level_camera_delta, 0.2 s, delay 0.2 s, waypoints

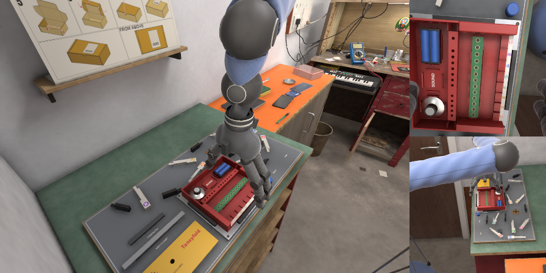R 60 424 367, -1 100 1, 74 1 -67, 152, tips 0 -90 178, 15 87 179, -15 89 179. Camera 524, -3 60 80, 100 4 0

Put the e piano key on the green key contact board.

R500500500t500496499i500503499m500502500
